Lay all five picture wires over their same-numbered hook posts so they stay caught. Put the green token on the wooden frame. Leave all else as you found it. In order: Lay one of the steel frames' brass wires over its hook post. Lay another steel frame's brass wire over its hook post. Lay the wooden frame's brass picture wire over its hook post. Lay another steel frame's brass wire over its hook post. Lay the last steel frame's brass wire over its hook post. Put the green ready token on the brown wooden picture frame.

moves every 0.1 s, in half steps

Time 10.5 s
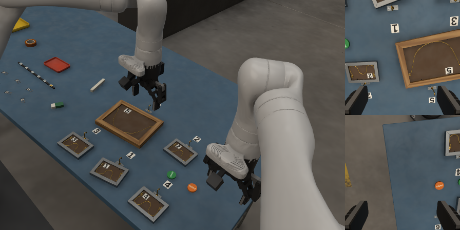C542 R551657352500600500428500570085e545575274 L498662432500600500428500570086e420577424

L500500500500500500460
L493500500500490500460
L481502496500474500460
L467504494500466500500
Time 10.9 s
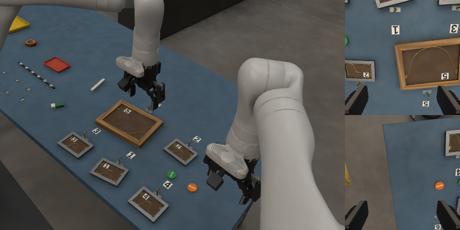C542 R551657352500600500428500570085e545575274 L495662431500600500420500560085e418576423

L459506493500464500500
L452508495500462500460
L449510493500462500460
L445514491500464500460
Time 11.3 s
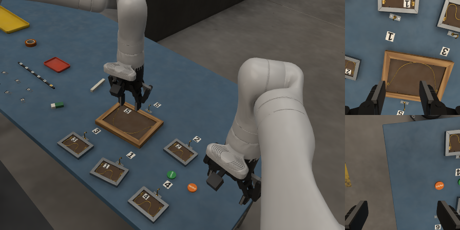C542 R551657352500600500428500570085e545575274 L485664429500600500406500535046e410570419

L446516489500464500466
L447516492498462499500
L449518493498462499500
L449522493500464500500
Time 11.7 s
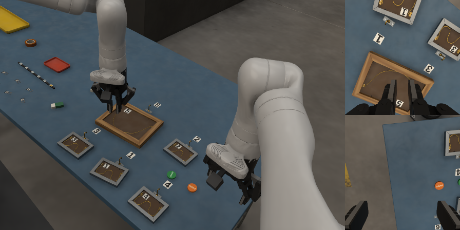C542 R551657352500600500428500570085e545575274 L473669428500600500400500507012e400566414

L451524490500464500500
L450524491500462500500
L450526491500464500500
L451528493500464500500
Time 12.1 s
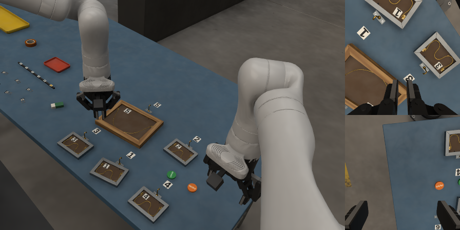C542 R551657352500600500428500570085e545575274 L462675426500600500402500478012e393563409

L453528494500464500500
L454530492500464500500
L454532492500462500500
L456532493500462500500
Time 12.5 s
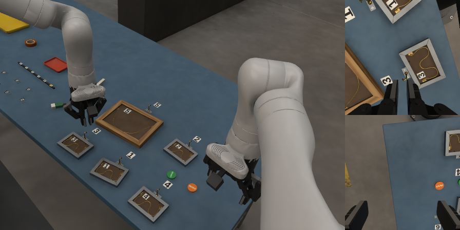C542 R551657352500600500428500570085e545575274 L452681424500600500413500451012e388561405

L456534493500464500500
L460532494500464500500
L465528495500464500500
L472524495500464500500
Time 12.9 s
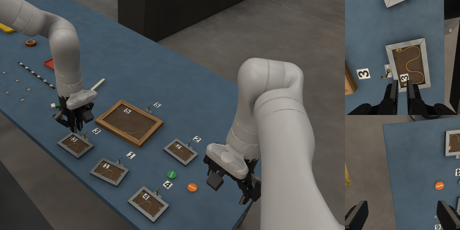C542 R551657352500600500428500570085e545575274 L443688423500600500430500429012e385560403

L477520494500464500500
L487512498500472500500
L496504499
hold
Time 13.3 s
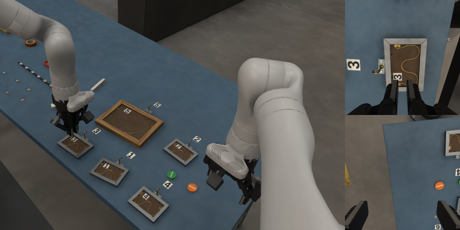C542 R551657352500600500428500570085e545575274 L441691423500600500442500418012e385560402

hold
L500502500
L501512498
L505524496
L508534496
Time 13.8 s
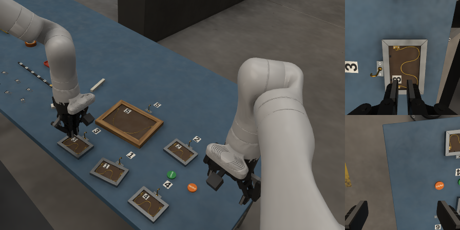C542 R551657352500600500428500570085e545575274 L442693422500600500442500419012e387560403

L505538496
L502534497
L501526498
L503518500
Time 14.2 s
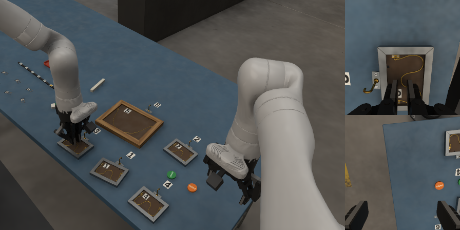C542 R551657352500600500428500570085e545575274 L443701421500600500442500419012e392562407

L500514500
hold
hold
L498504499500500500489
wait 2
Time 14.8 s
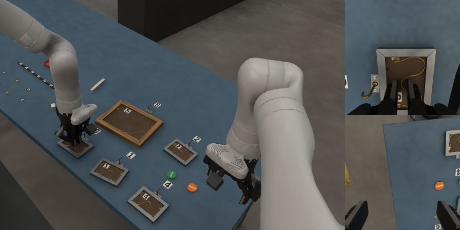C542 R551657352500600500428500570085e545575274 L443702421500600500442500419012e393562407

hold
hold
L499504502
hold
L499500502
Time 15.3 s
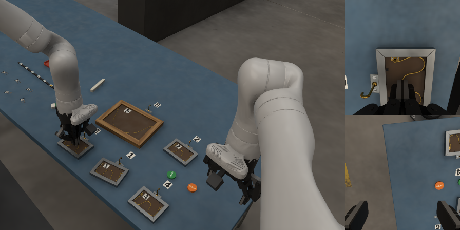C542 R551657352500600500428500570085e545575274 L443702421500600500442500419000e393562407

L499492502
L502482504
L509470509
L513462516
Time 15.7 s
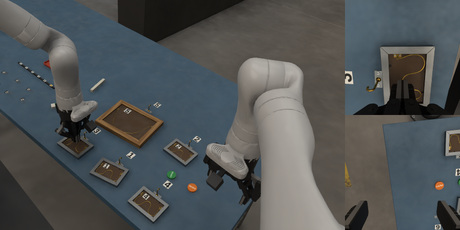C542 R551657352500600500428500570085e545575274 L443698422500600500442500419000e391562406

L516462519
L511476513
hold
hold
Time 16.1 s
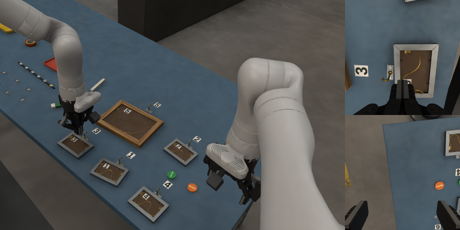C542 R551657352500600500428500570085e545575274 L445693425500600500442500419000e389561405

hold
L500500500
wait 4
L508500516491500506500
L519502533481500513500
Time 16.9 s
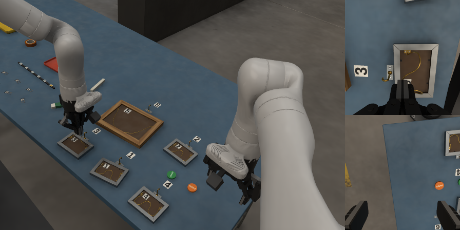C542 R551657352500600500428500570085e545575274 L446693426498600498442497419000e391562407

L524508542473498518500
L525514537469500522500
L521522532468500524500
L515528523467500523500
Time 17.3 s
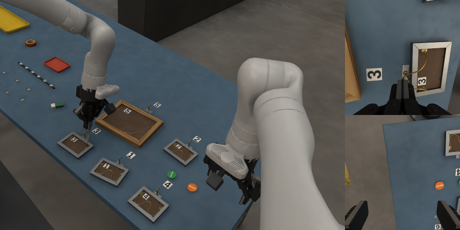C542 R551657352500600500428500570085e545575274 L451695434483596477444472422000e407572425

L508532513467500523500
L503530507471500521510
L502518501481500513509
hold
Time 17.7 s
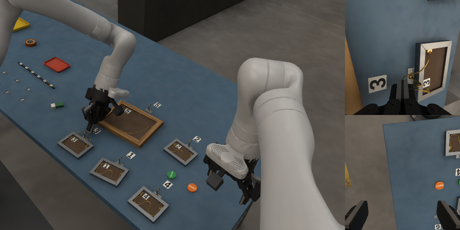C542 R551657352500600500428500570085e545575274 L452701436470586459450449430000e420585439

L500502500
hold
hold
hold
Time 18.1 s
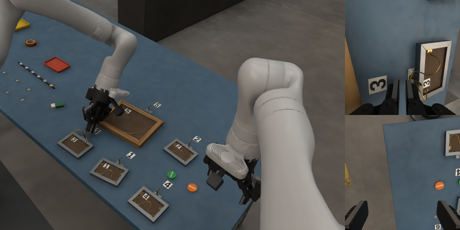C542 R551657352500600500428500570085e545575274 L452701436470586458450449430008e420586440

hold
hold
hold
hold
hold
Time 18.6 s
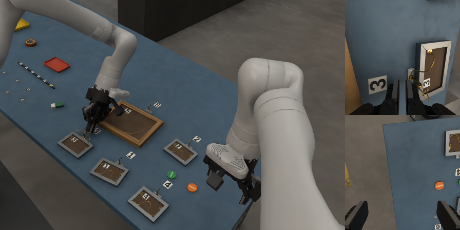C542 R551657352500600500428500570085e545575274 L452701436470586458450449430008e420586440

L502484501509500494500
L502468504515500489500
L505460503519500487500
L506466499519498487500
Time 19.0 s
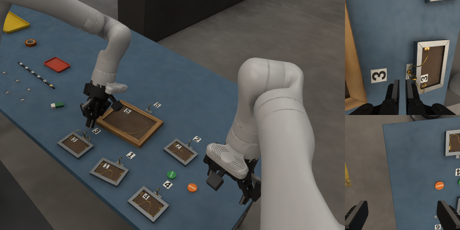C542 R551657352500600500428500570085e545575274 L453695436477592468447461425008e414579433

L518468468519496487500
L530476440517494490500
L538482422516492492500
R500500500 L541484421517490490500
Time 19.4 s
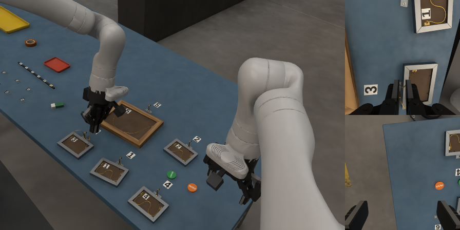C542 R551657352500600500428500570085e545575274 L458690426485596478448473419008e408570420

L542490417517492490500
L542496417517492490504
L538502419517492490500
L537504423517492490500
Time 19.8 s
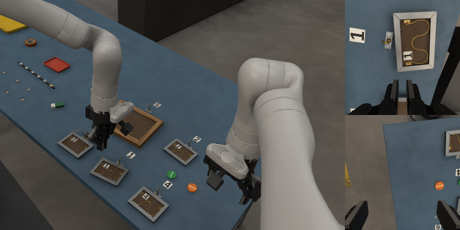C542 R551657352500600500428500570085e545575274 L467689407493599490452488413011e407567408

L531506436517492490500
L523506453515492489500
L511504474
L506502492502498497500
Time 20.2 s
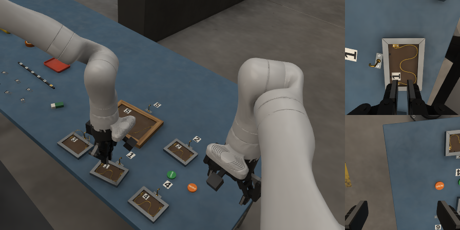C542 R551657352500600500428500570085e545575274 L473690397500600500457500410012e408566400

hold
L499500502
hold
hold
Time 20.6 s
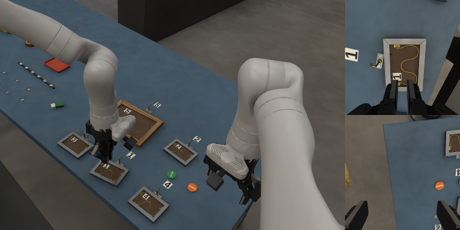C542 R551657352500600500428500570085e545575274 L473690397500600500457500410012e408566400

L499500502
hold
L499500502
hold
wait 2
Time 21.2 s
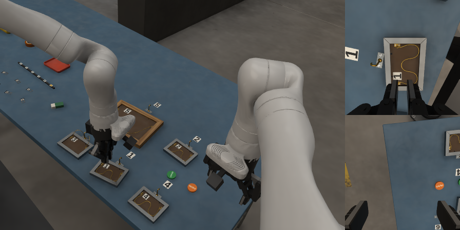C542 R551657352500600500428500570085e545575274 L472690397500600500457500410012e407566400

L507512497
L513526495
L515538493
L515540493e535514493
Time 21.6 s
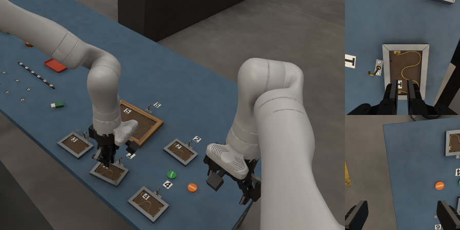C542 R551657352500600500428500570085e545575274 L475695396500600500457500410012e412568400

L511536495
L505528496
L503520500
L501514498
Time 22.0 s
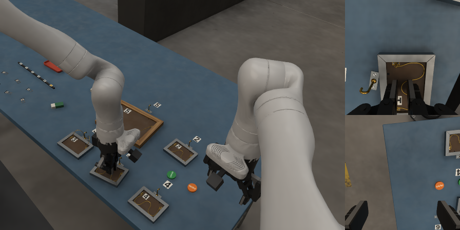C542 R551657352500600500428500570085e545575274 L476702395500600500457500410012e417570400

hold
hold
L499506502500500500488
hold
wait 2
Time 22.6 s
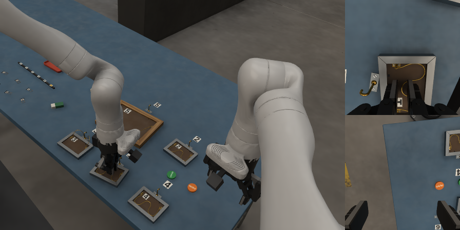C542 R551657352500600500428500570085e545575274 L476702395501600499457500410012e417570400

hold
hold
hold
hold
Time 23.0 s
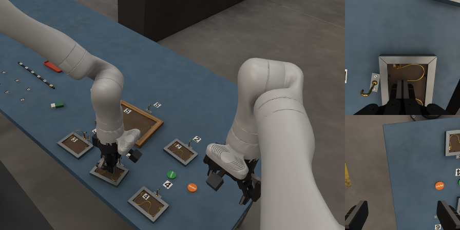C542 R551657352500600500428500570085e545575274 L476702396501600500457500410000e417570400

L498504499
L498500499
L497494500
L500482503
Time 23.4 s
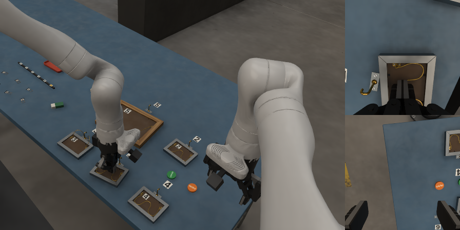C542 R551657352500600500428500570085e545575274 L476701396500600500457500410000e417570400

L505468511
L509460519
L505464523
L506476516
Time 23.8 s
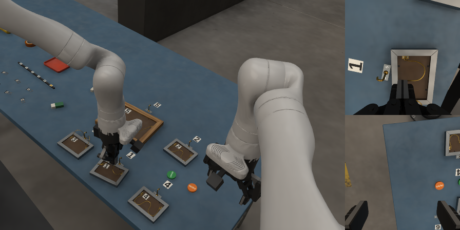C542 R551657352500600500428500570085e545575274 L477695398500600500457500410000e413568401

hold
hold
hold
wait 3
L501500498
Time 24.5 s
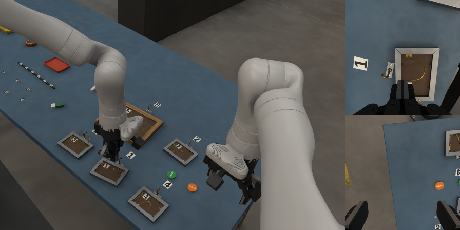C542 R551657352500600500428500570085e545575274 L478693400500600500457500410000e413568401

hold
hold
hold
L514500515491500506500
L524502532480500511500
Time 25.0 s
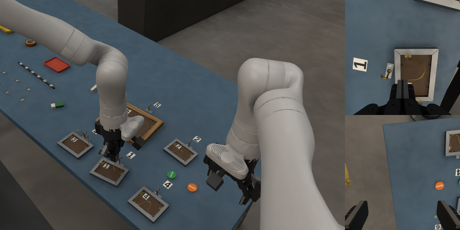C542 R551657352500600500428500570085e545575274 L479693400499600497456497410000e415569402

L525508545471500514500
L521512539464500516500
L519520535464500516500
L512528525463500518500
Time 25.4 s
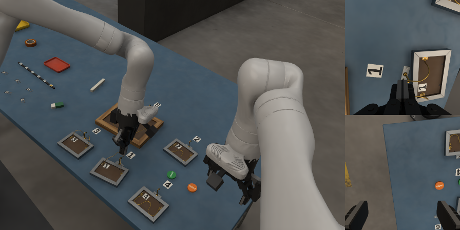C542 R551657352500600500428500570085e545575273 L484695409488596475458472414000e426579418

L507530515463500518500
L503530510467500516510
L500518503479500509509
L500508500
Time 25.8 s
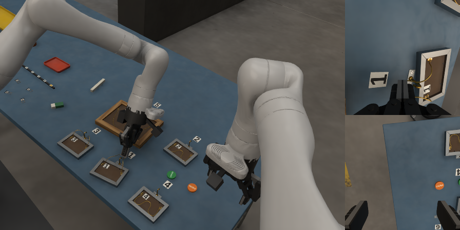C542 R551657352500600500428500570085e545575274 L485701411478586454462449423000e436593432

hold
hold
hold
hold
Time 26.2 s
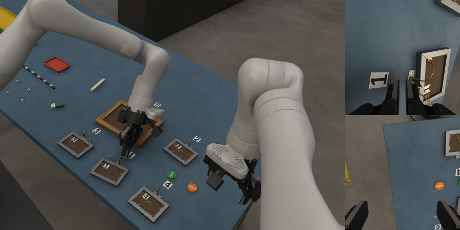C542 R551657352500600500428500570085e545575274 L485701411478586454462449423008e436593432

hold
hold
L502484501508500496500
L503470502517500493500
L503460502522500489500
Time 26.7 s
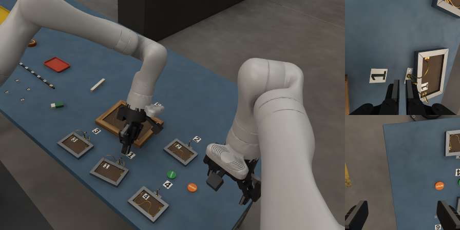C542 R551657352500600500428500570085e545575274 L485697411481589459461455420008e433589429

L500468507521498491500
L503470524520488492500
L504476540521480495500
L502484553520474497500
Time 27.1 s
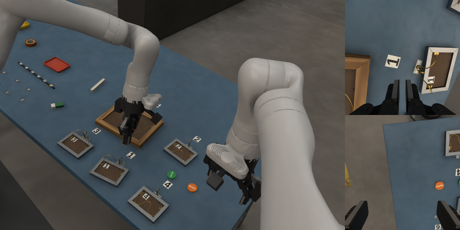C542 R551657352500600500428500570085e545575274 L485690418489596474468472410008e426580422

L505486552520474497500
L506492558520474497500
L505496555518476495503
L503502551520476497503
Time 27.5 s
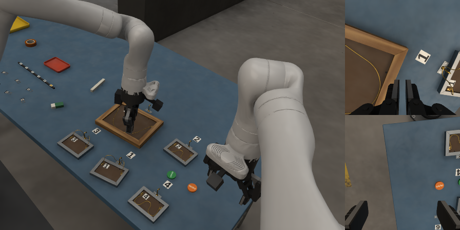C542 R551657352500600500428500570085e545575274 L487689430496599486486486402008e422577419

L503504544520474497503
L504506532520474497503
L502506526518476495496
L501504513512486496500
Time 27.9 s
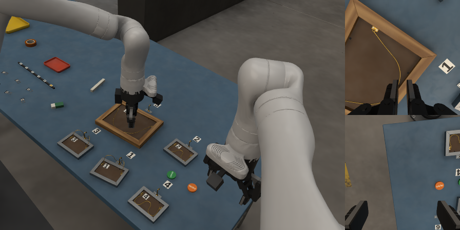C542 R551657352500600500428500570085e545575274 L487690437500600499504499400011e421575414

L499500504
hold
hold
hold
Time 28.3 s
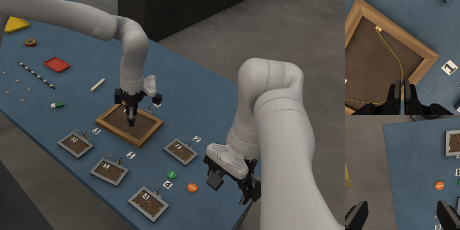C542 R551657352500600500428500570085e545575274 L487690437500600500505500400004e421574413

hold
hold
L503512500
L504524501
L504536501
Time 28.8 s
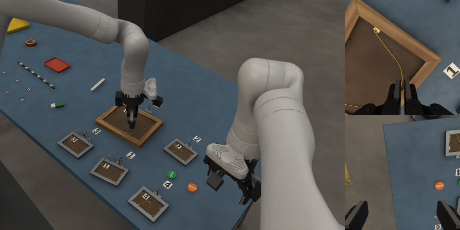C542 R551657352500600500428500570085e545575274 L488694437500600500505500400004e422575413

L504536501500502500500
L503534500
L503524500500502500500
L501518498
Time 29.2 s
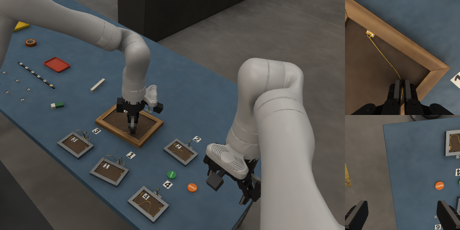C542 R551657352500600500428500570085e545575274 L488700437500600500503500400004e426578415

L500512500
L500506500
hold
L498506499500500500495
hold
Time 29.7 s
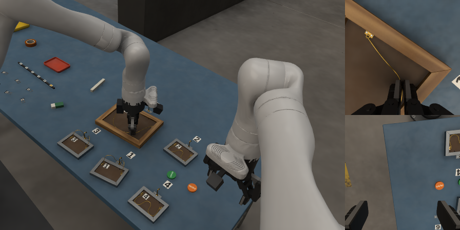C542 R551657352500600500428500570085e545575274 L489701437500600500503500400004e426578415

hold
L500502500
L500494500
L500484500499506502500
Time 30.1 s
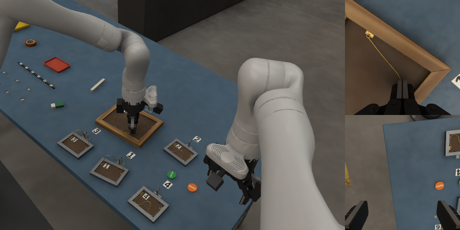C542 R551657352500600500428500570085e545575274 L489700437500600500503500400000e426578415

L504472505500514500500
L510460517500524500500
L512458521500528500500
L509472519500518500500
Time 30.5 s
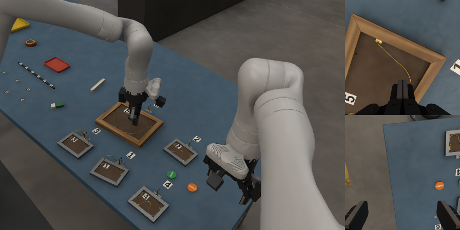C542 R551657352500600500428500570085e545575274 L490692440500600500486500401000e424577417

hold
hold
L499500502500500500500
L500500500
L500500500500500500510
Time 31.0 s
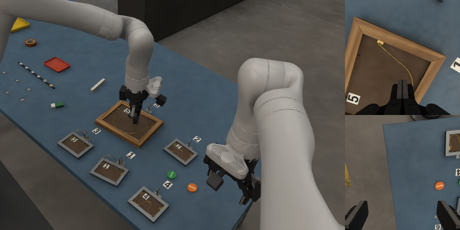C542 R551657352500600500428500570085e545575274 L491691440500600500484500401000e424577417

L498506496500494500507
L497514490500488500500
L495520487500486500500
L493524485500484500500
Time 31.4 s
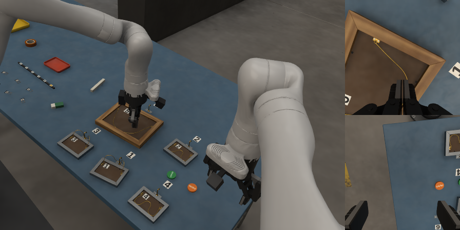C542 R551657352500600500428500570085e545575274 L490694439500600500492500400002e424577416

L495524489500484500500
L496524492500486500500
L497520498500486500500
L498516496500486500500
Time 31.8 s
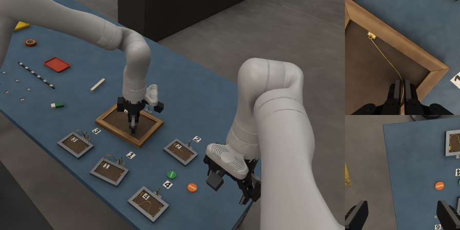C542 R551657352500600500428500570085e545575274 L489700437500600500505500400004e426578415

L501512498
L501512498500498500500
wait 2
L499506502500500500495
hold
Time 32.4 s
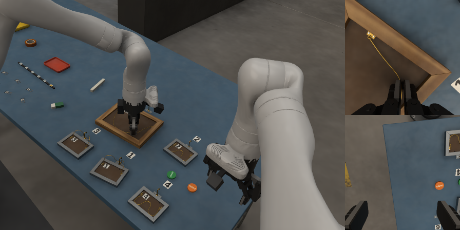C542 R551657352500600500428500570085e545575274 L489701437500600500507500400004e426578415

hold
L500502500
L500494497
L500484500499506502500
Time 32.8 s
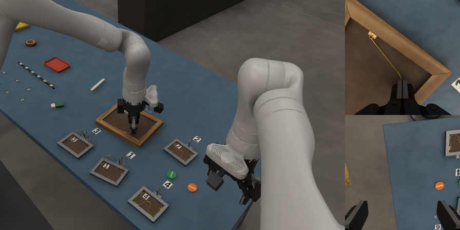C542 R551657352500600500428500570085e545575274 L489700437500600500507500400000e426578415

L505472506500514500500
L510460517500524500500
L512458521500530500500
L509472519500520500500
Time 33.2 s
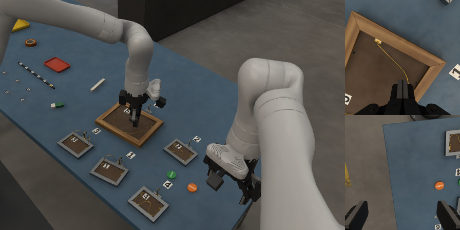C542 R551657352500600500428500570085e545575274 L491693440500600500491500400000e424577417

hold
L501502498
hold
L498500499500498500510
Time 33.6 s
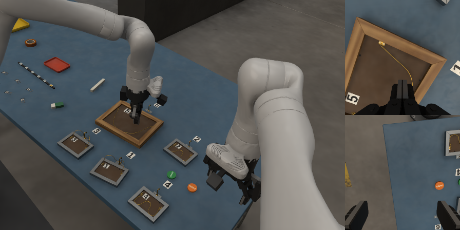C542 R551657352500600500428500570085e545575274 L491691441500600500488500401000e424578417

L496506495500496500507
L494512491500494500500
L492520487500492500500
L490524486500490500500
